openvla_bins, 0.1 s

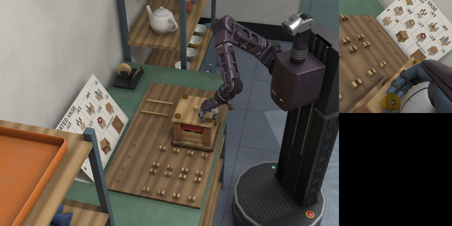R 167 30 1872, 4 74 67, -100 -1 7, 19, tips 12 23 104, 20 54 105, 5 55 105, -8 36 47, -18 35 43. Base. Camera 1468, -4 -74 -67

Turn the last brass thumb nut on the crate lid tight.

128 128 128 129 143 142 14 127 124 129 128 129 128 128 130 129 128 128 128 128 128 128 128 128 128
